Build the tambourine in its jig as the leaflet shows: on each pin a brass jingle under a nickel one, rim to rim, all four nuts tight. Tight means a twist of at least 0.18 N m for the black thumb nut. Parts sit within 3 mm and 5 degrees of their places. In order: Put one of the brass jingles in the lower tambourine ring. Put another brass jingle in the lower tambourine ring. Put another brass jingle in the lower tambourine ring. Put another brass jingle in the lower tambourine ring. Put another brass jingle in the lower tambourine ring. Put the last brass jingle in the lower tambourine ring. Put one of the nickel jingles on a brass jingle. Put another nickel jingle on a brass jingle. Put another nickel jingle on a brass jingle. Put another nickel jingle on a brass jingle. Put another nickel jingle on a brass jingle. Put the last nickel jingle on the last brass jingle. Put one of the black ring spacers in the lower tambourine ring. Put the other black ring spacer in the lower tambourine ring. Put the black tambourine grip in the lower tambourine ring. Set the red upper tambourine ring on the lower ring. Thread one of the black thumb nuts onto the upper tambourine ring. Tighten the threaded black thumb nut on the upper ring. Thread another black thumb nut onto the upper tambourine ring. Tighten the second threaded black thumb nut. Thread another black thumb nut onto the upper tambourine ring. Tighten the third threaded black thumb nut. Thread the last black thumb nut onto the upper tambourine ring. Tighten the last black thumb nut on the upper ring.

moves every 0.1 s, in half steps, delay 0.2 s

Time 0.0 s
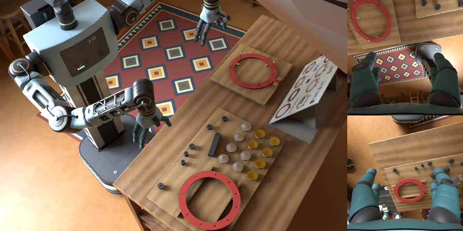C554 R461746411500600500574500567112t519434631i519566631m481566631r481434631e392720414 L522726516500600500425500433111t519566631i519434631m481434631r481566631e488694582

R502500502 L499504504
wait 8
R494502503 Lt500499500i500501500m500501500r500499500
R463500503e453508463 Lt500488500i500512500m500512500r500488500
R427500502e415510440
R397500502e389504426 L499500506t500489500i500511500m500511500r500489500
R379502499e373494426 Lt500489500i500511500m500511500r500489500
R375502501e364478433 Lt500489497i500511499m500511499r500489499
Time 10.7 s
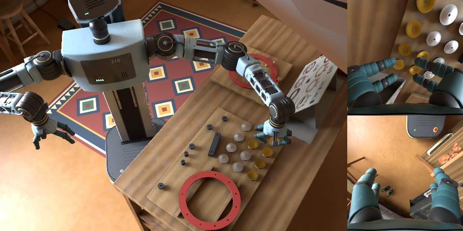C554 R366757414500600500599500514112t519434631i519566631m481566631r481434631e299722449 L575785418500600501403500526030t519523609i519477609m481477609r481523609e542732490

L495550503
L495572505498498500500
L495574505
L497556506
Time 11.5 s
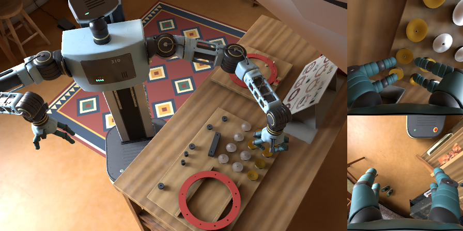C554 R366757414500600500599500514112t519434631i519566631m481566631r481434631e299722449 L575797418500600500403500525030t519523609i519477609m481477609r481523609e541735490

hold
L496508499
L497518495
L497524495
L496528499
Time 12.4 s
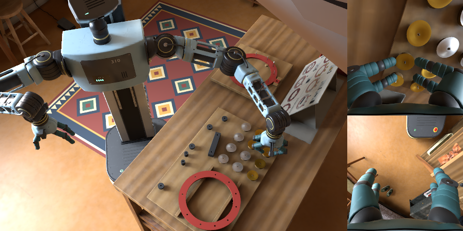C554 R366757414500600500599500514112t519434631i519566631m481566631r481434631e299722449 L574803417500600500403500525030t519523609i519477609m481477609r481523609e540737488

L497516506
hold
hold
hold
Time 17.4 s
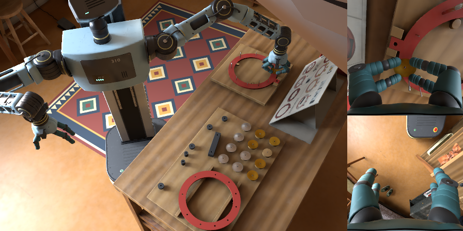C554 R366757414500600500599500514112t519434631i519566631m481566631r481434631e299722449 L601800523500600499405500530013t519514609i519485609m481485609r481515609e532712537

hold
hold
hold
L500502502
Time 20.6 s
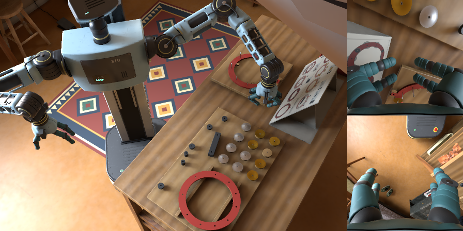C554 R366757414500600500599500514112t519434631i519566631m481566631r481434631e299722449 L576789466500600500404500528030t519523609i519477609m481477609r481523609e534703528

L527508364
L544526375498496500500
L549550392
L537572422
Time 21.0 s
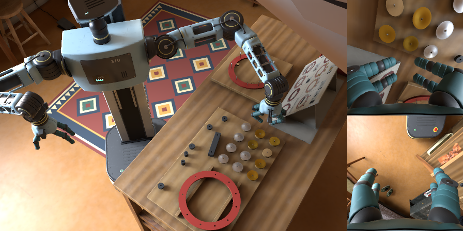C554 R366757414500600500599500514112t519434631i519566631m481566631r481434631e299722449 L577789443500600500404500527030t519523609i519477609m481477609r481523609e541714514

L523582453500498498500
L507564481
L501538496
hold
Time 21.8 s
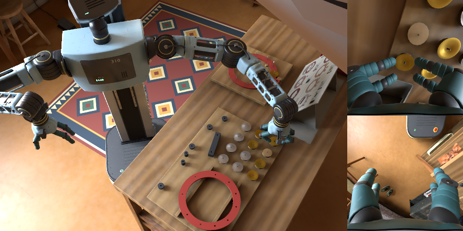C554 R366757414500600500599500514112t519434631i519566631m481566631r481434631e299722449 L584802429500600500403500525030t519523609i519477609m481477609r481523609e542734496

L499526506
L497530506
L497526504
L497516506
L497508506
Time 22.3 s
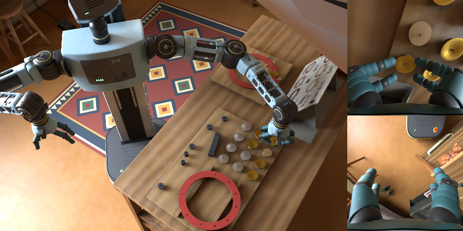C554 R366757414500600500599500514112t519434631i519566631m481566631r481434631e299722449 L584805430500600500403500526030t519523609i519477609m481477609r481523609e542735495

hold
L495502505
hold
hold
Lt500494500i500506500m500506500r500494500
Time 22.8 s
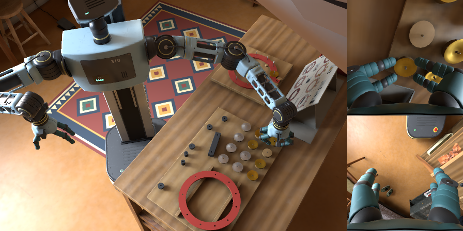C554 R366757414500600500599500514112t519434631i519566631m481566631r481434631e299722449 L584807430500600500403500526030t519523609i519477609m481477609r481523609e542736495

Lt500496500i500503500m500503500r500497500
Lt500497498i500504498m500504498r500496498
Lt500495500i500505500m500505500r500495500
hold
Lt500496501i500504501m500504501r500496501
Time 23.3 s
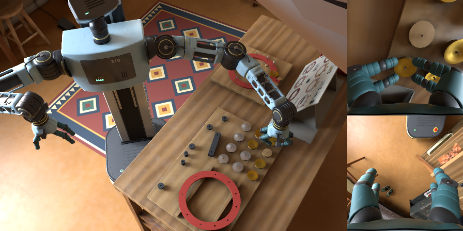C554 R366757414500600500599500514112t519434631i519566631m481566631r481434631e299722449 L584808430500600500403500526022t519519609i519480609m481480609r481520609e542736495

Lt500496500i500504500m500504500r500495500
Lt500498499i500502499m500503499r500498499
L497498506t500497498i500504497m500505497r500496497
L497476506i500505497
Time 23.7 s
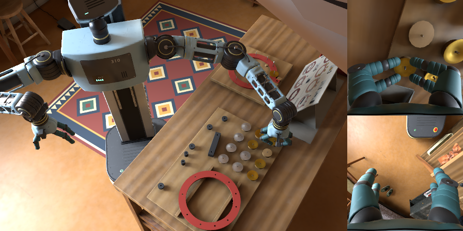C554 R366757414500600500599500514112t519434631i519566631m481566631r481434631e299722449 L584807430500600500403500526014t519515610i519484610m481484610r481516610e542736495

L493450509500502500500
L479418521500504500500
L463402537500506500500
L439412562498506500500
L421436586500508500500
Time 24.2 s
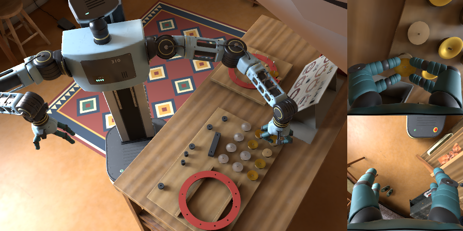C554 R366757414500600500599500514112t519434631i519566631m481566631r481434631e299722449 L584802430500600500404500526014t519515609i519484610m481484610r481516609e542733497

L418464610500508502500e483396591
L428484627502508502500e472404587
L454494641499508504500e464420582
L484500647501506504500
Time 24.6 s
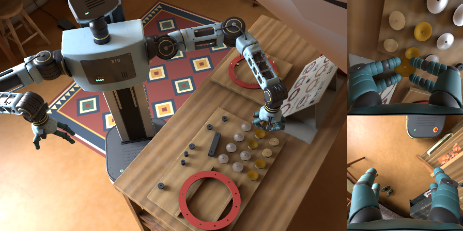C554 R366757415500600500599500514112t519434631i519566631m481566631r481434631e299722449 L574790441502600499405502530013t519515609i519485609m481484609r481515609e542716512

L512500649499506504500
L532502648502508502500
L547502646502508502500
L557500641502508502500
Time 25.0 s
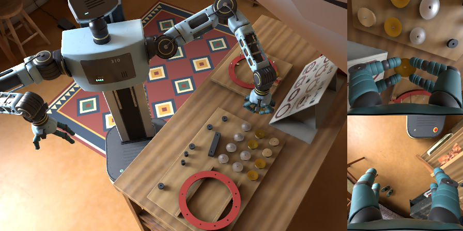C554 R366757414500600500599500514112t519434631i519566631m481566631r481434631e299722449 L569789462501600499406501534013t519515609i519485609m481485609r481515609e534702526

L563500640500508500500
L566502636500508500500
L566506636
L565512632502506500500
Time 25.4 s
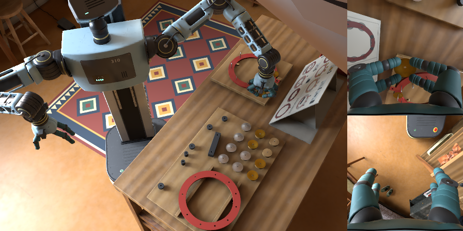C554 R366757414500600500599500514112t519434631i519566631m481566631r481434631e299722449 L577789484500600499407500538013t519515609i519485609m481485609r481515609e529698535

L557524615502506500500
L546534591502506498500
L528530558
L514520532
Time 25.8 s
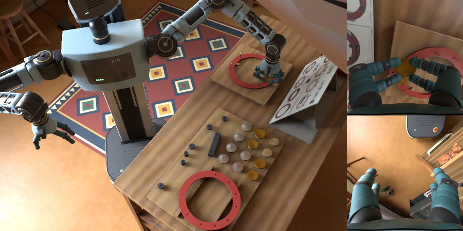C554 R366757414500600500599500514112t519434631i519566631m481566631r481434631e299722449 L588791504499600499409500541013t519514609i519485609m481485609r481515609e527701539

hold
hold
hold
hold
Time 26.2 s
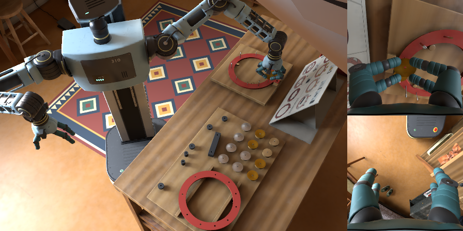C554 R366757414500600500599500514112t519434631i519566631m481566631r481434631e299722449 L591794511500600499409500543013t519514609i519485609m481485609r481515609e528704539

L500510502
L500520502
L500532502
L500536502
L500540502
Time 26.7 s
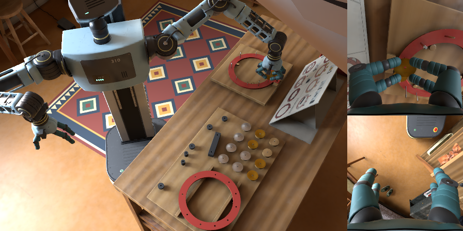C554 R366757414500600500599500514112t519434631i519566631m481566631r481434631e299722449 L592796511500600500409500542013t519514609i519485609m481485609r481515609e528704539

L500540502
L500534502
L498524502
hold
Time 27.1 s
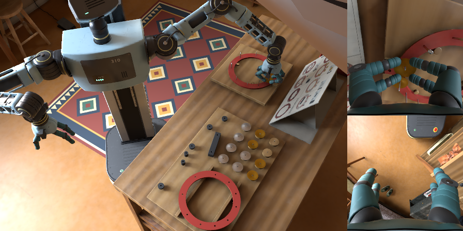C554 R366757414500600500599500514112t519434631i519566631m481566631r481434631e299722449 L592802511500600500409500542013t519514609i519485609m481485609r481515609e530707538

hold
hold
hold
hold
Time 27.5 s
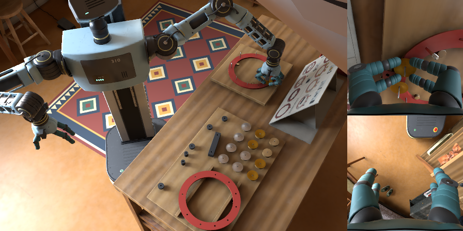C554 R366757414500600500599500514112t519434631i519566631m481566631r481434631e299722449 L592804511500600500409500542013t519514609i519485609m481485609r481515609e531708537

hold
L500500502
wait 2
L500502500i500503498m500504498
Lt500500499i500500499m500501499r500499499
Lt500505500i500495500m500496500r500504500
Lt500508500i500492500m500492500r500507500
Lt500508500i500492500m500492500r500508500
Lt500505500m500495500r500505500
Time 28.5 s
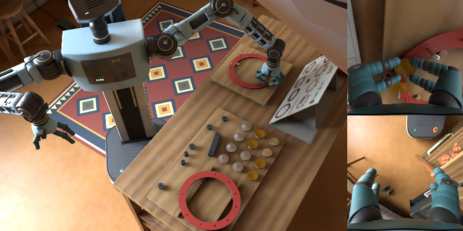C554 R366757414500600500599500514112t519434631i519566631m481566631r481434631e299722449 L592805511500600500409500542017t519517609i519483609m481483609r481517609e531708537

Lt500502500
hold
L498496502
L498470502
L497442495
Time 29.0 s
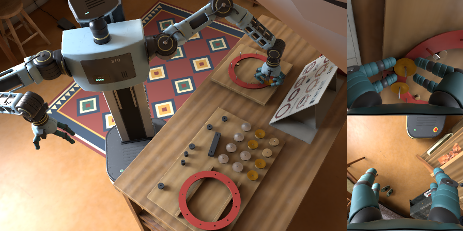C554 R366757414500600500599500514112t519434631i519566631m481566631r481434631e299722449 L592805511500600500409500542030t519523609i519477609m481477609r481523609e531708537

L490422470500498500500
L482418439500496500500
L473436405
L468458382500494502500
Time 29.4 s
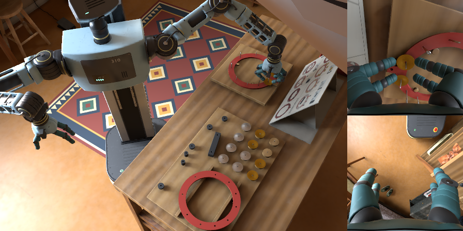C554 R366757415500600500599500514112t519434631i519566631m481566631r481434631e299722449 L591796509500600500409501542030t519523609i519477609m481477609r481523609e529705538

L464480368500494502500
L462492364498494502500
L460498363498494500500
L460500363498494500500
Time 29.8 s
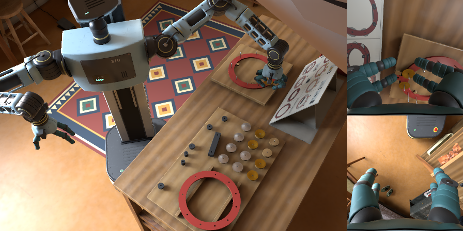C554 R366757414500600500599500514112t519434631i519566631m481566631r481434631e299722449 L587789490500600500408500539030t519523609i519477609m481477609r481523609e530701535

L460500363498494500500
L461502361498494500500
L461502361498494500500
L462502364498494500500
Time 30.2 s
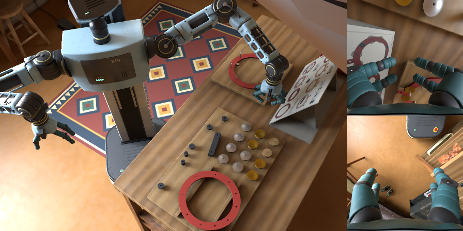C554 R366757414500600500599500514112t519434631i519566631m481566631r481434631e299722449 L581789469500600500407500536030t519523609i519477609m481477609r481523609e535704527

L462500364498494500500
L460500365498494500500
L460500365498492500500
L460502365
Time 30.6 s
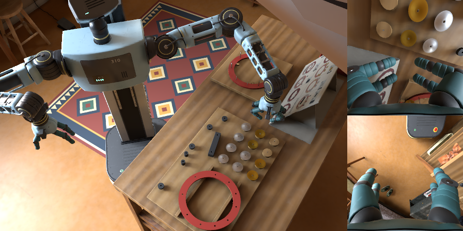C554 R366757414500600500599500514112t519434631i519566631m481566631r481434631e299722449 L576789447500600500406500533030t519523609i519477609m481477609r481523609e540712517

L460506365498492498500
L460514365
L461530371500494498500e466592348
L462548382500494498500e456572351
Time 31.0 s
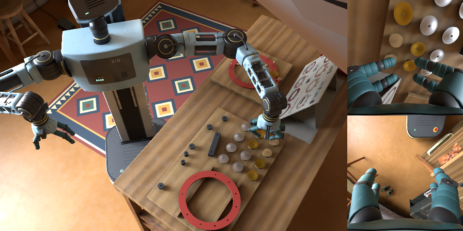C554 R366757414500600500599500514112t519434631i519566631m481566631r481434631e299722449 L570789425499600500404499530030t519523609i519477609m481477609r481523609e543727502

L468566409
L476570440498496498500
L486556472
hold
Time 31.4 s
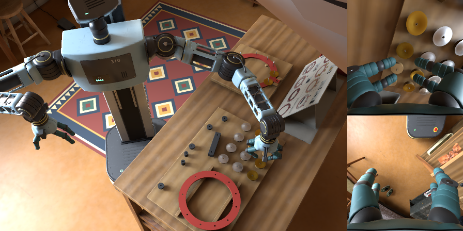C554 R366757414500600500599500514112t519434631i519566631m481566631r481434631e299722449 L565797407499600501404499526030t519523609i519477609m481477609r481523609e539739483

L498514502
L497504504498500498500
L497502504
hold
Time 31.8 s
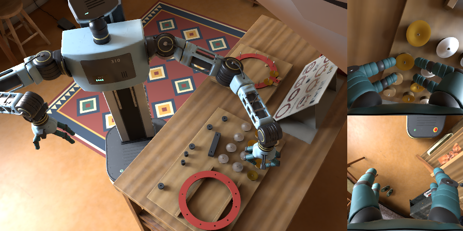C554 R366757415500600500599500514112t519434631i519566631m481566631r481434631e299722449 L565802404499600500403499526030t519523609i519477609m481477609r481523609e537742478

L497504506
L497514506
L499526506
L499530506
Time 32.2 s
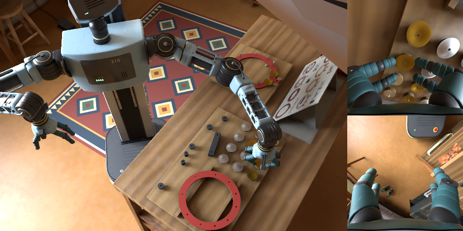C554 R366757414500600500599500514112t519434631i519566631m481566631r481434631e299722449 L565803404500600500403500526030t519523609i519477609m481477609r481523609e536742478

L497526504
L497516506
hold
hold
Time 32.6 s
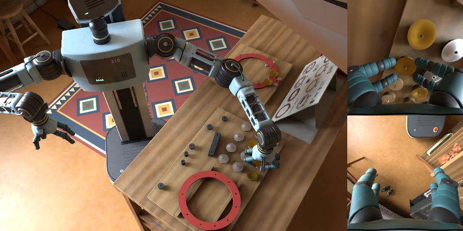C554 R366757414500600500599500514112t519434631i519566631m481566631r481434631e299722449 L565807404500600500403500525030t519523609i519477609m481477609r481523609e536743478

hold
Lt500494500i500506500m500506500r500494500
Lt500496500i500503500m500503500r500497500
Lt500498499i500504498m500504498r500496498
Lt500495500i500505500m500505500r500495500
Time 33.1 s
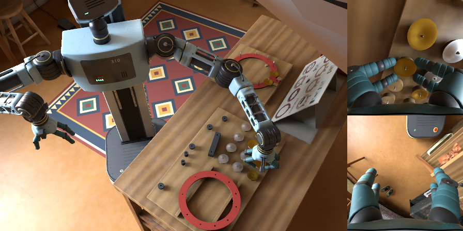C554 R366757414500600500599500514112t519434631i519566631m481566631r481434631e299722449 L565807404500600500403500526028t519522609i519478609m481478609r481522609e536743478

hold
Li500504501m500504501r500496501
Lt500501500i500501500m500501500r500499500
Lt500498499i500503498m500503498r500497498
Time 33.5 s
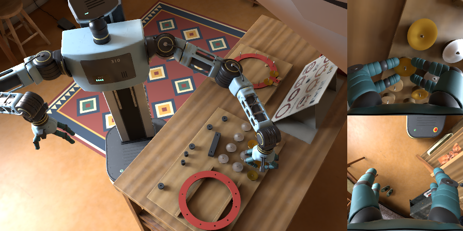C554 R366757414500600500599500514112t519434631i519566631m481566631r481434631e299722449 L565807404500600500403500526017t519516609i519483609m481483609r481517609e536743478

L497496506r500497498
L497474506
L498446512
L505418535500496500500
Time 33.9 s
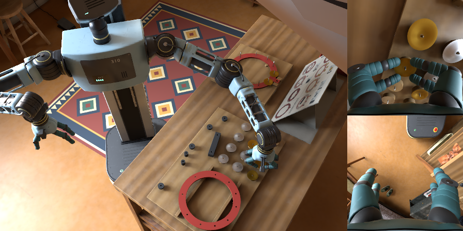C554 R366757414500600500599500514112t519434631i519566631m481566631r481434631e299722449 L565807404500600500403500526015t519515609i519484609m481484609r481516609e536743478

L511404564
L521418600500494500500
L527440627500494500500i500503498m500504498
L530468646500494500500r500497498
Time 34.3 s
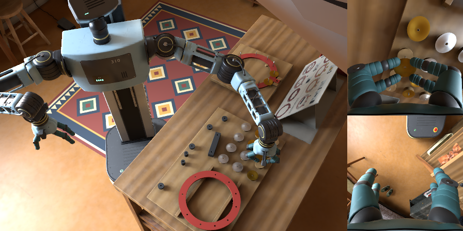C554 R366757414500600500599500514112t519434631i519566631m481566631r481434631e299722449 L566797407500600500403501525015t519515609i519484609m481484609r481516609e538739483

L531484654500494502500
L533494658502494502500
L532496660502494502500e488406587
L532498660502494502500
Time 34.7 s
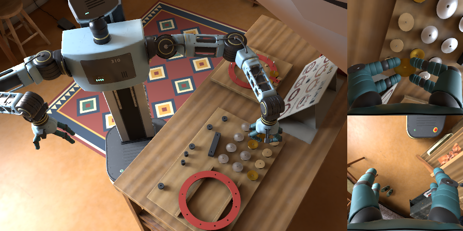C554 R366757415500600500599500514112t519434631i519566631m481566631r481434631e299722449 L570790427501600499402501522014t519515609i519484609m481484609r481516609e543726502

L532498660500492502500
L532500660
L534500660500492502500
L533500658
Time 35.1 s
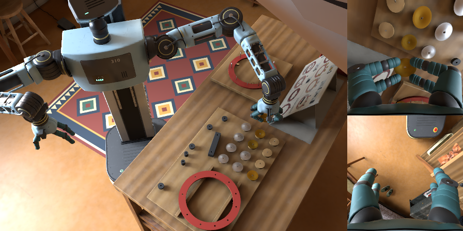C554 R366757414500600500599500514112t519434631i519566631m481566631r481434631e299722449 L575789451501600499402501519014t519515609i519484609m481484609r481516609e539709518

L533500658502494500500
L533500656502494500500
L533500656502494500500
L533500656502494500500
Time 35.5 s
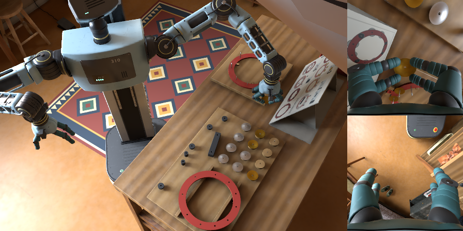C554 R366757414500600500599500514112t519434631i519566631m481566631r481434631e299722449 L581789475500600499401500515014t519515609i519485609m481484609r481516609e533701529

L533500656502494500500
L533500658502494500500
L533500658500494500500
L533500656500494500500
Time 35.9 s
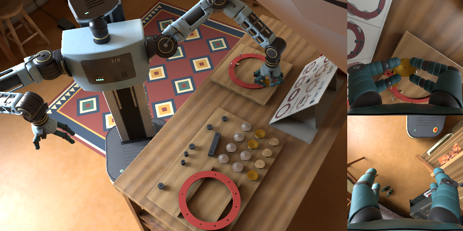C554 R366757414500600500599500514112t519434631i519566631m481566631r481434631e299722449 L586789499500600499401500512014t519515609i519485608m481484609r481516609e527698537

L533502656500492498500
L533506654502494498500
L532512652502494498500
L528524631502494498500
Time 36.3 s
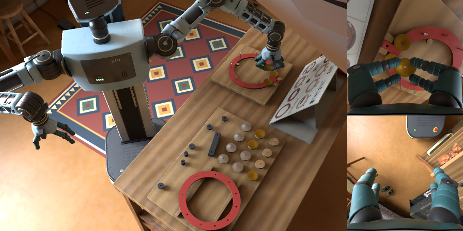C554 R366757414500600500599500514112t519434631i519566631m481566631r481434631e299722449 L592789523500600498400500509014t519515609i519485608m481484609r481516609e524701543

L522534606
L515530569
hold
hold
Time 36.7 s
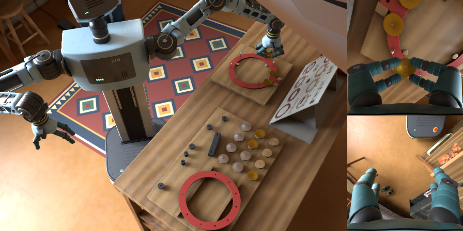C554 R366757415500600500599500514112t519434631i519566631m481566631r481434631e299722449 L596792544500600498400500506014t519515609i519485608m481484609r481516609e525709546

hold
hold
hold
hold
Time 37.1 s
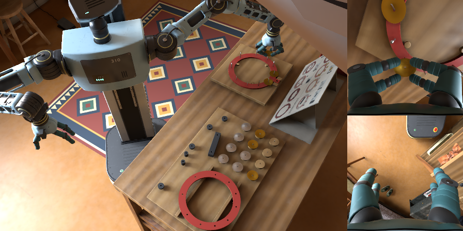C554 R366757414500600500599500514112t519434631i519566631m481566631r481434631e299722449 L597794548500600499400500505014t519515609i519485608m481484609r481516609e525712546

hold
L500510502
L500520502
L499532504
L500538502
L500542502
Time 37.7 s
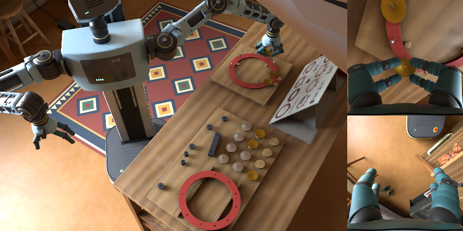C554 R366757414500600500599500514112t519434631i519566631m481566631r481434631e299722449 L597795548501600500400501505014t519515609i519485608m481484609r481516609e526712546

L500540502
L500534502
L500524502
hold
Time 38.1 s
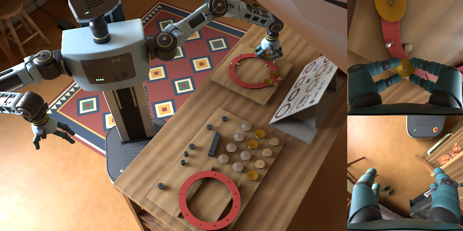C554 R366757414500600500599500514112t519434631i519566631m481566631r481434631e299722449 L597801548500600499400500505014t519515609i519485608m481484609r481516609e527716545

hold
hold
hold
Lt500499499i500502499m500502499
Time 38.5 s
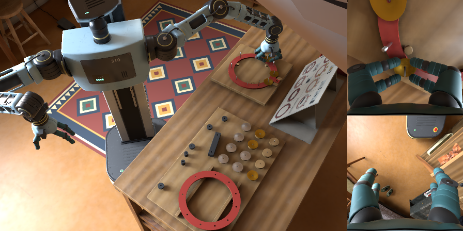C554 R366757414500600500599500514112t519434631i519566631m481566631r481434631e299722449 L597804548501600499400501505014t519515609i519485608m481484609r481516609e527717545

Lt500503500i500498500m500498500r500501500
Lt500507500i500494500m500494500r500506500
Lt500508501i500492501m500493501r500507501
Lm500493500r500506500
Lm500497500
